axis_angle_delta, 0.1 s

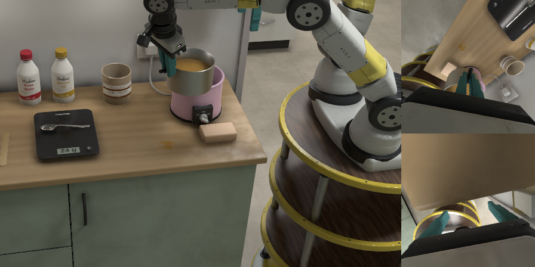R 366 -233 282, 0 0 -100, 0 -100 0, 110. L 642 -43 237, -18 -24 -96, 47 -88 13, 9. Camera 995 1456 1173, -23 -77 -60, -97 24 7

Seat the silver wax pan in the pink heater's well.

right position: 0.0 0.0 0.0; rotation: -0.27 -0.96 0.00 0.1
left position: -2.5 -2.9 -0.1; rotation: -0.05 0.08 1.00 5.9; gripper: 0.0
